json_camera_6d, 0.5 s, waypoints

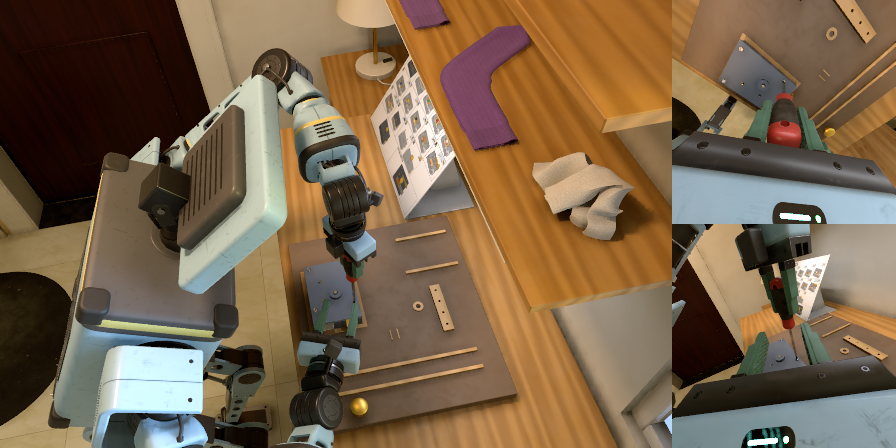R 8 166 1084, 20 -74 65, 98 11 -18, 46. L 32 85 1138, 7 63 78, 59 60 -54, 33. Base. Camera 1152, -7 -63 -78
{"right": {"position": [0.008, 0.166, 1.084], "rotation": [-0.059, -0.668, -0.742, 0.978, 0.111, -0.178], "gripper": 0.046}, "left": {"position": [0.032, 0.085, 1.138], "rotation": [0.802, -0.498, 0.330, 0.593, 0.599, -0.538], "gripper": 0.033}, "base": [0.000, 0.000, 0.000]}

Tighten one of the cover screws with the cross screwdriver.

{"right": {"position": [0.009, 0.166, 1.084], "rotation": [-0.059, -0.668, -0.742, 0.978, 0.111, -0.178], "gripper": 0.046}, "left": {"position": [0.032, 0.088, 1.140], "rotation": [0.939, 0.221, -0.262, -0.335, 0.751, -0.569], "gripper": 0.020}, "base": [0.000, 0.000, 0.000]}
